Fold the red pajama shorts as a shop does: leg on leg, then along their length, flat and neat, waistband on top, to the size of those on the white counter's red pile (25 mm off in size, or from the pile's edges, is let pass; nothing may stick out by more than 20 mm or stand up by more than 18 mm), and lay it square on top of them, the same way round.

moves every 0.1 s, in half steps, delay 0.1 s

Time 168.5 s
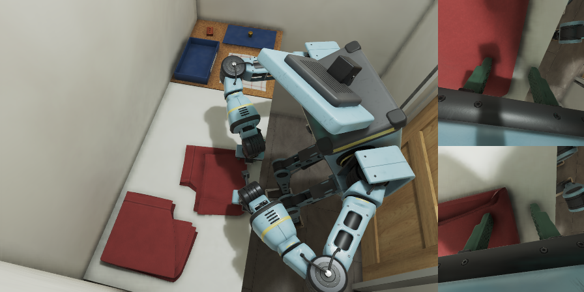C558 R528758398498596528599505489060e510685455 L522759348498597524599504489059e566691272

B496500502
B496501501
B496501501
B496500502
B496500503
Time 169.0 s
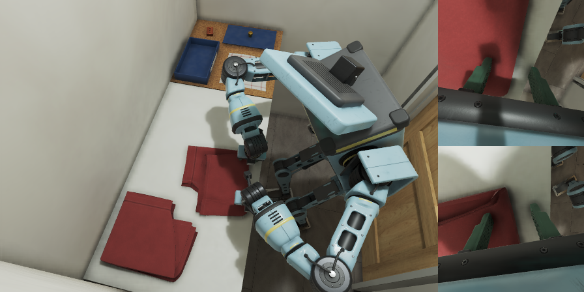C558 R530758398498596528599505490060e512685454 L525759347498597524599504490059e569691272

B495501502
B495501502
B495501502
B495500503
B495500502
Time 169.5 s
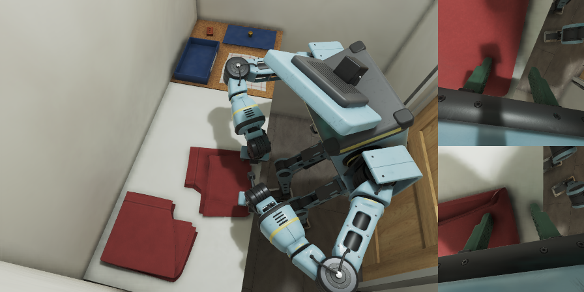C558 R533758397498596528599505491060e514685453 L528759347498597524599504491059e573691271

B495501502
B495501502
B495501503
B495500502
B495500502
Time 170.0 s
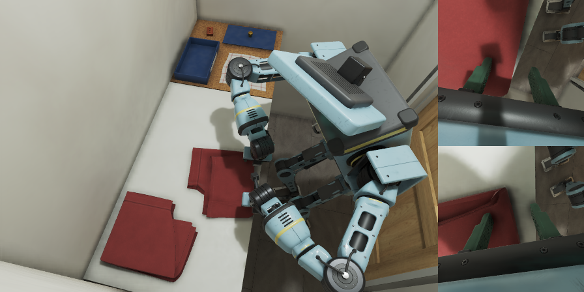C558 R536758396498596528600505492060e517685453 L532759346498597524600504492059e577691271

B495501502
B495501502
B496500502
B497500502
B497500501
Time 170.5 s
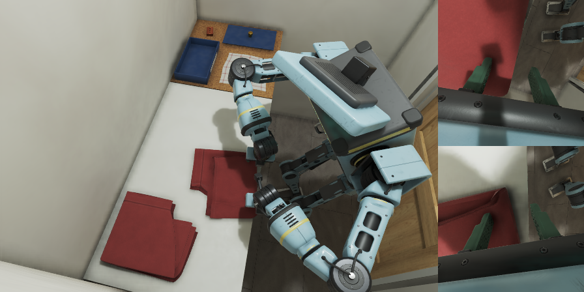C558 R538758396498596528600505492060e519685452 L535759345498597524600504493059e581691271

B497501501
hold
B498500501
hold
B499500501
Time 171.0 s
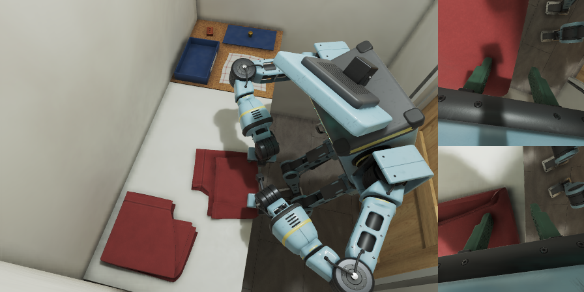C558 R539758396497596528600505493060e520685452 L536759345498597524600504493059e582691271

hold
hold
hold
R500500500500500500500 L500500500500500500500
Re498522506
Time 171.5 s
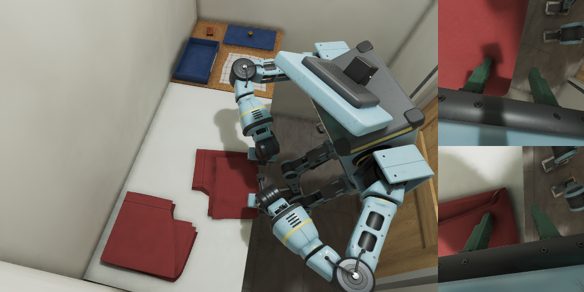C558 R539758396497596528600505493060e520685451 L536758345497597524600505493059e583691271

Re497546510
Re499556512
Re502556511
Re503550510
R501504498500500503500 L500504500500500503500
